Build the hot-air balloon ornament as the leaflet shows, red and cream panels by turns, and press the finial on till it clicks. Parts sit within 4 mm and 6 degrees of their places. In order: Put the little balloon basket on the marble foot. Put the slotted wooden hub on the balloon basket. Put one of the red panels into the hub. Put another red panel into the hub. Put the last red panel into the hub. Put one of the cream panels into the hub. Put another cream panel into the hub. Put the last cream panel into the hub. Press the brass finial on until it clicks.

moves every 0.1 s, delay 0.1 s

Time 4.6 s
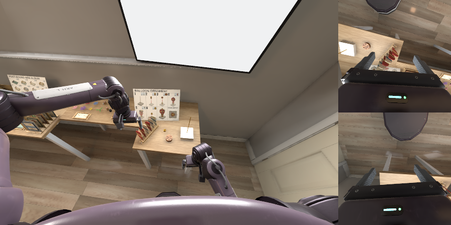C549 R534672292500600500400500494110e567619206 L443640336500600500400500495110e398546282

B533556456
B532555457
B530552458
B528549460
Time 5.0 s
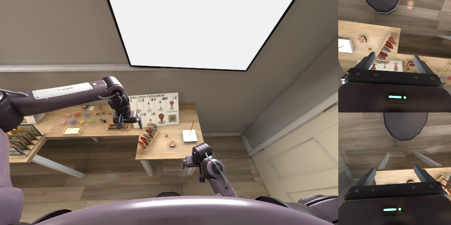C549 R534672291500600500400500494110e564619206 L443640336500600500400500495110e396546285

B527547463
B525544465
B523541468
B521537471
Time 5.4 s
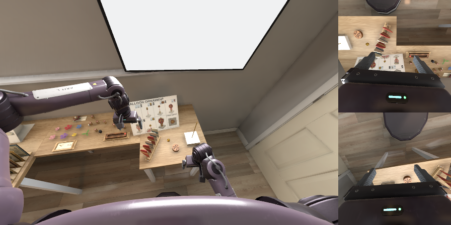C549 R534672291500600500400500494110e564619205 L443640335500600500400500495110e395546285

B519533474
B517530477
B515526479
B512521483
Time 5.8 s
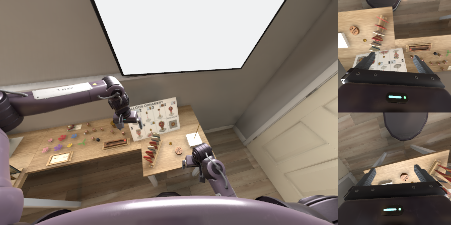C549 R534672291500600500400500494110e564619205 L443640335500600500400500495110e395546285

B509517487
B507513490
B505509493
hold
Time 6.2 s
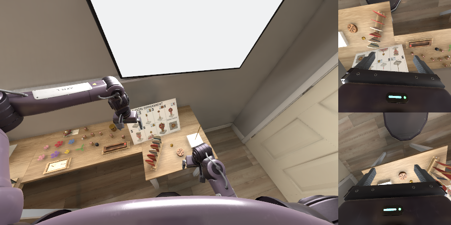C549 R534672291500600500400500494110e564619205 L443640335500600500400500495110e396546284

hold
hold
hold
hold
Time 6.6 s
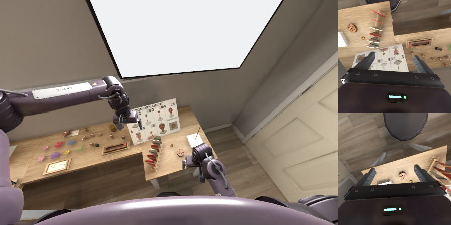C549 R534672291500600500400500494110e563619206 L443640336500600500400500495110e394546285

hold
hold
R500504499e499505502 L501503499e501505501
R501510499e499511502 L501509498e501511501
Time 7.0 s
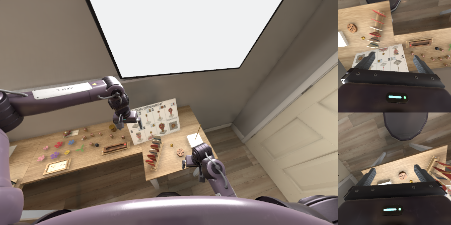C549 R534672291500600500400500494110e563619206 L443640336500600500400500495110e395546285

R501516499e499517502 L501516498e501517501
R501521499e499520502 L501521499e502520502
R500524499e499521502 L500524500e502522502
R500523499e499521502 L500523499e502522501
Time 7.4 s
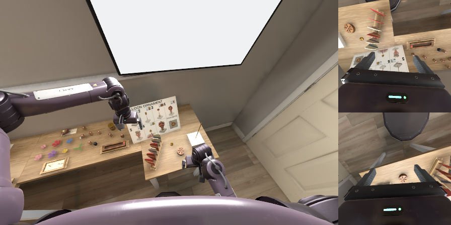C549 R534674291500600500400500494110e563619206 L443641336500600500400500495110e395547286

R501521499e499521502 L500520498e501521501
R501519499e499521502 L501519498e501521501
R501519499e499521502 L501519499e501521501
R500520499e499521502 L501519499e502521501
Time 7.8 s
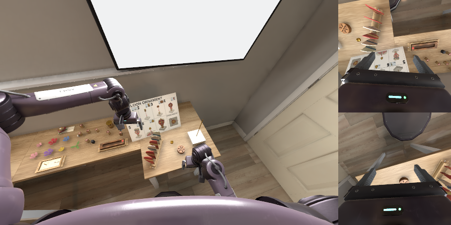C549 R534674292500600500400500494110e563619206 L443642336500600500400500495110e395547286

R500518499e499521502 L501517499e501519501
R501519499e499521501 L500519499e501520501
R501520499e499521501 L500519499e501521501
R500520499e499521502 L500519499e501521501
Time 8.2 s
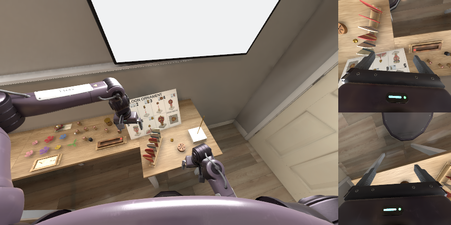C549 R534674291500600500400500494110e563618206 L443642336500600500400500495110e395546286

R500519499e499521502 L501519499e501520501
R501519499e498521501 L501520499e501520501
R501518499e498521501 L501518499e501520501
R500514499e498521501 L500513499e500518500
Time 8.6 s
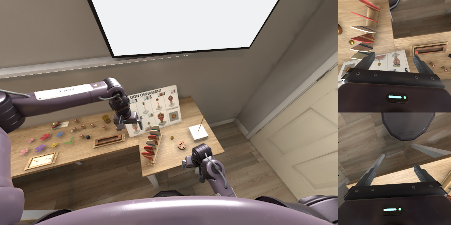C549 R534673291500600500400500494110e563619206 L443641336500600500400500495110e395547286

R500508499e498515502 L500507499e500511500
hold
L501499499
hold
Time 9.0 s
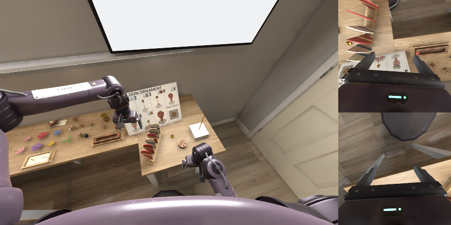C549 R534672291500600500400500494110e563619206 L443639336500600500400500495110e395546285

hold
hold
L494502503502507502462
L487504507504516503500
L480506511505523505500
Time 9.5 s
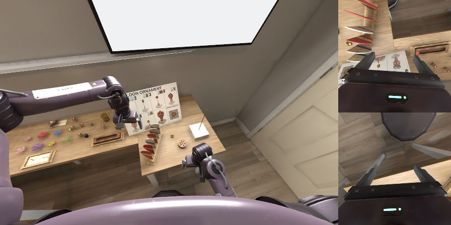C549 R534672291500600500400500494110e563619206 L441640337498600502400498502110e394546285

L476507513506528506500
L473509515507532507500
L472509517507534507500e494495494
L472509517506534509500
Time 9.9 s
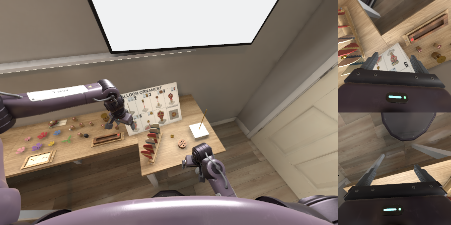C549 R534672291500600500400500494110e563619206 L430644343493599513411487545078e392544282

L471508517506534511500
L472508517506534513500
L471508517505533514500e493506493
L472509517505533514500e491510491
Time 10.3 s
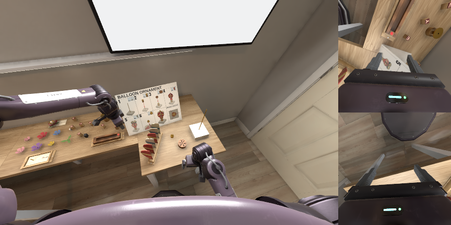C549 R534672291500600500400500494110e563619206 L417648352486595527449470581072e389544280

L472509516504533515500e492511493
L471508516503532517500e493513492
L471508517503531518500e495512493
L472508517503531519500e495510495
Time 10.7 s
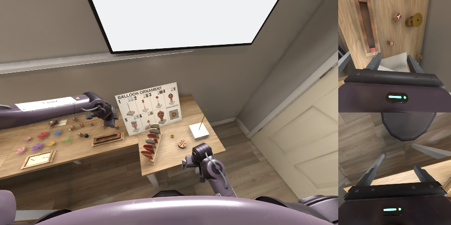C549 R534672291500600500400500494110e563619206 L404653359480590540501460591072e386550276

L473507517502531520500e495511495
L472507516501530521500e497514495
L472507517501529522500e499511498
L473507517501528523500e501511500
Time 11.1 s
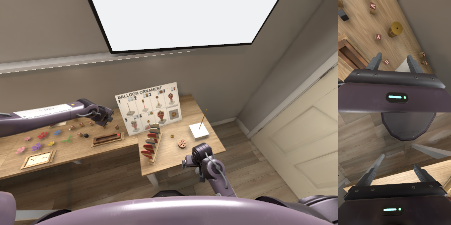C549 R534672292500600500400500494110e563619206 L391657367475582552553467578072e384555274

L474507516500526523500e501515499
L477507513500523521500e502514500
L482504511501519518500e502512500
L489502507501513512500e502509501
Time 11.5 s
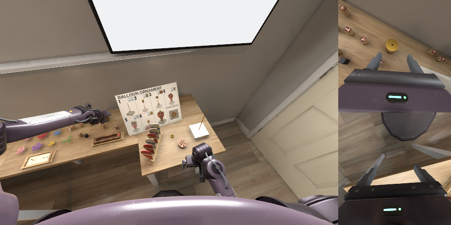C549 R534672291500600500400500494110e563619206 L380660373471574561583488555072e385559274

L494501504500508507500
L497500502500504504500
L499499501500502502500
L500499500e500504498
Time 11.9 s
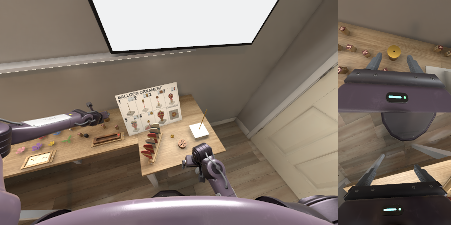C549 R534672291500600500400500494110e563619206 L376661376470570565591499542072e385561274

hold
hold
hold
hold
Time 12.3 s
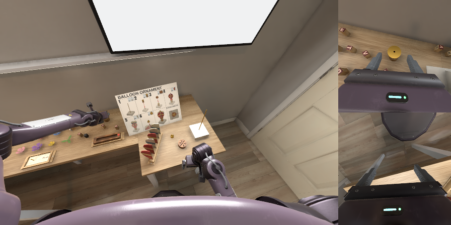C549 R534672291500600500400500494110e563619206 L376661376470570565591500541072e385562274

hold
hold
hold
L502499499
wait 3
L499507503
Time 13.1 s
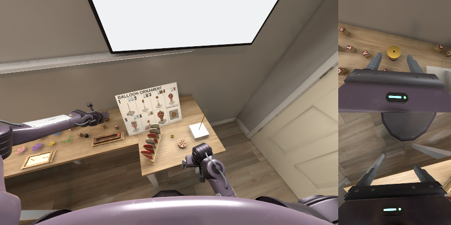C549 R534672291500600500400500494110e563619206 L376661376470570565591500542072e385562274

L497517508
L496525511
L495527512
L495523510
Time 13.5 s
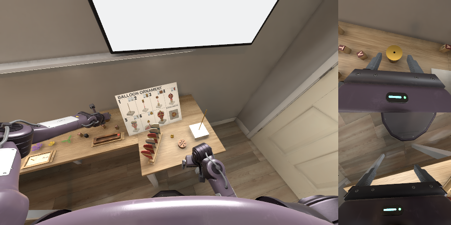C549 R534672291500600500400500494110e563619206 L374672381470570565591500541072e393571279

L496518508
L497514506
L499510503
L500504501
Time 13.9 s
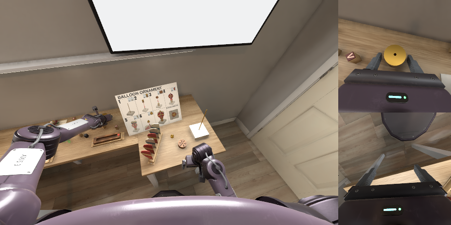C549 R534672291500600500400500494110e563619206 L372679384470570565591500541072e399578282

hold
hold
L501498499500501501460
L501498499500501501460
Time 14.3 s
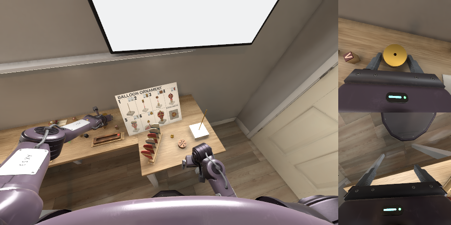C549 R534672291500600500400500494110e563619206 L372679385470570565591500541072e402580283

L501498499500500500460
L501498499501500500460
L501498499501500500460
L501499498500500500460
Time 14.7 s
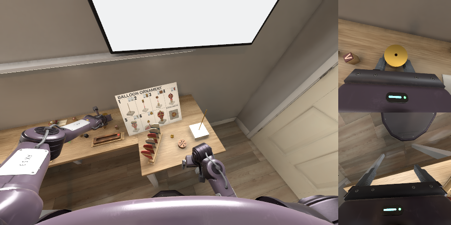C549 R534672291500600500400500494110e563619206 L372679385471569566591500541041e401580283

hold
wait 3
L503486497
L507473494500501500500
L518467487500505500500
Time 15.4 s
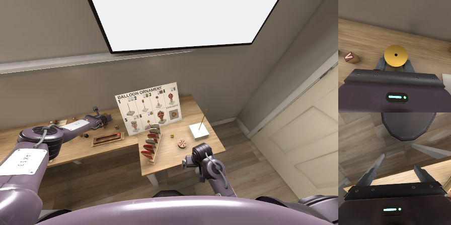C549 R534672291500600500400500494110e563619205 L373676384471569566591500541040e396574281

L532469477500508500500
L542471471500510500500
L548473468500512500500
L550475467500512500500
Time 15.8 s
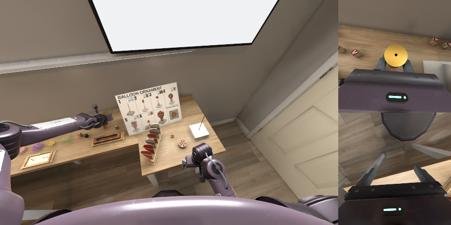C549 R534672291500600500400500494110e563619206 L388663374479569569596500529040e383561271

L550475467500512500500
L550476467500513500500
L550476467500513500500
L551476466500512499500e489496479
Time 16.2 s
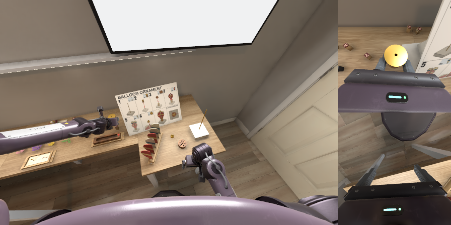C549 R534672292500600500400500494110e563619206 L409652359492569572599501510040e376555261

L551475466500512499500e491499480
L551475467500513500500e495499486
L552476469500513500500
L554476475500513500500
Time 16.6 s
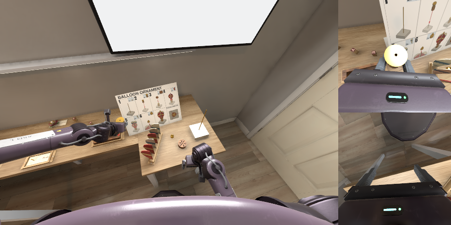C549 R534672292500600500400500494110e563619206 L428643347504569572600500494040e373555255

L557477481500513500500
L560479489500514500500
L562480496500514500500e517495536
L562481505500513500500e525493544
